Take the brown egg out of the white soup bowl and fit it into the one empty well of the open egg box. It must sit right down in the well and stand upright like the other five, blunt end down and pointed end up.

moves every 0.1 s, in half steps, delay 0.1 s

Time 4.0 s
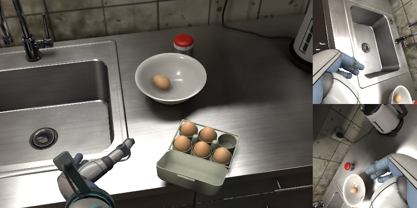C546 R576598395409523535541565564093t515490622i521603619m504605623r487605619l472601598e690596351 L475632347538524589578440483093t515510622i521397619m504395623r487394619l472398598e502673249

hold
Lm500501500
Li498500500m500515501r500508502l500502501
Li496500500m500539494r500536501l501519507
Li495500500m501557477r501558485l504543503
Lm502550466r503560464l508560482
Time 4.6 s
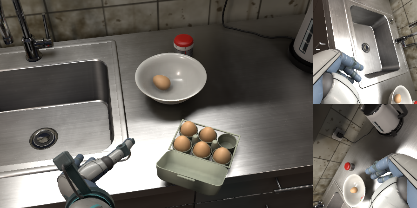C546 R576598395409523535541565564093t515490622i521603619m504605623r487605619l472601598e690596351 L475632347538524589578440483085t515510622i518397619m504423621r487418622l472410603e502673249

Lm502529471r504538462l509548467
Lr503515473l506525471
Lm501503494r501504488l503506487
Lt500499500i500501500r500501495l502502494
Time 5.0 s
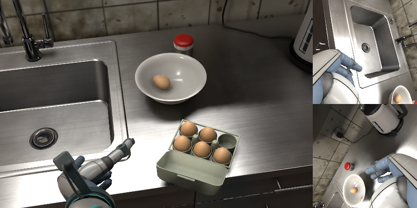C546 R576598395409523535541565564093t515490622i521603619m504605623r487605619l472601598e690596351 L475632347538524589578440483065t515510622i516397619m506463589r491468582l481467575e502673249

L501502508499504504500t500488500i499511503r500501497l501501497
L503502521501510508500t500488500i499510503
L505504535501516516500t500489500
L504508549501522522500t500488500i500510502
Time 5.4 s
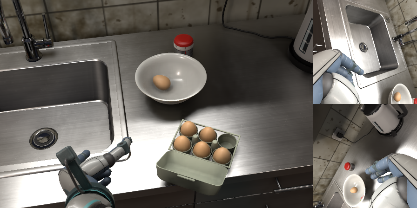C546 R576598395409523535541565564093t515490622i521603619m504605623r487605619l472601598e690596351 L476632350542526587580444478050t515499622i515406621m507463587r491469579l481468571e501673251

L505510556502526525500t500489500i500511502
L507508558502526527500t500491500i500512501
L507508558502526527500t500494500i500506501e476498537
L507510558502526527500t500496500i500504500
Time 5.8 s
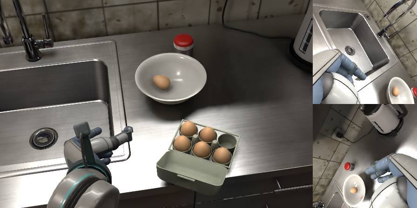C546 R576598395409523535541565564093t515490622i521603619m504605623r487605619l472601598e690596351 L478635362552534578584460462032t515488622i515419623m507463587r491469579l481468571e496673257

L507510558502526527500t500501500i500501500
L507510556502526525500t501497499i501511499m500501498r500500498l501500498
L509510556502526525500t500499500i500501500m500500499r500500499l501500500
L509512558502526527500t500491499i500507500m500500499r500500499l501500500
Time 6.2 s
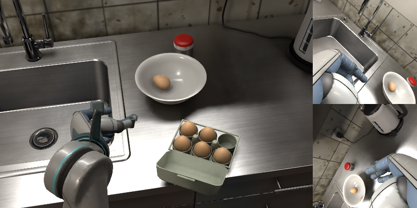C546 R576598395409523535541565564093t515490622i521603619m504605623r487605619l472601598e690596351 L480637374560544567580477444025t516484622i516426623m507464586r491469578l482468570e491670264

L509512558502526527500t499499500i499496500m500500501r500500501
L507514558502526527500
L509514558502526527500
L509514556502526525500i500498500
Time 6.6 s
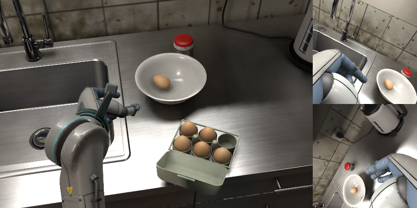C546 R576598395409523535541565564093t515490622i521603619m504605623r487605619l472601598e690596351 L482640386562556555570494428024t515482622i515423623m507464587r491469579l482468570e485664271

L509516556502526525500r500500499
L509518556502526527500
L509518556502526527500
L509518558502526527500
